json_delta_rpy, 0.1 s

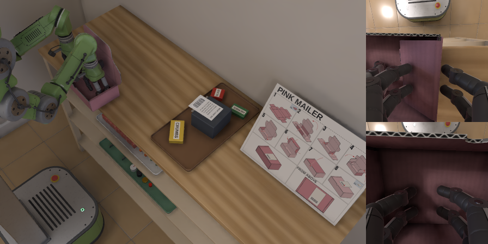R 440 -43 878, 1 0 -100, 1 100 0, 30, tips 18 -23 146, 18 23 147, -18 23 146, -18 -23 147. L 434 87 917, -1 -9 -100, 7 99 -9, 43, tips 18 29 147, 18 -31 146, -18 -31 146, -18 30 147. Base. Camera -73 -1092 2110, 42 43 -80, 71 -70 0

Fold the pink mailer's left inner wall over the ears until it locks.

{"right": {"grip": 0.30}, "left": {"position": {"x": 0.3, "y": 1.1, "z": -5.1}, "rotation": {"roll": 1.1, "pitch": 0.0, "yaw": 0.0}, "grip": 0.30, "thumb": {"thumb_x": 0.0, "thumb_y": -1.1, "thumb_z": 0.0}, "index": {"index_x": 0.0, "index_y": -4.5, "index_z": 0.0}, "middle": {"middle_x": 0.0, "middle_y": -5.4, "middle_z": 0.0}, "ring": {"ring_x": 0.0, "ring_y": -1.9, "ring_z": 0.0}}}
